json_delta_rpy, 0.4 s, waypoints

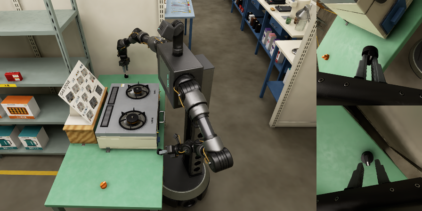R 303 -793 925, 0 0 -100, -75 -67 0, 28. L 238 269 918, 67 -46 -58, -71 -17 -69, 12. Base. Camera 467 1164 2120, -18 -74 -65, -96 27 -4

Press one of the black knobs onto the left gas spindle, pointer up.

{"right": {"position": {"x": -0.1, "y": -0.2, "z": -0.2}}, "left": {"position": {"x": -42.9, "y": -42.3, "z": 8.8}, "rotation": {"roll": -19.4, "pitch": 8.2, "yaw": 18.2}, "grip": 0.00}, "base": {"forward": 0.2, "left": 0.0, "turn_left": 0.0}}
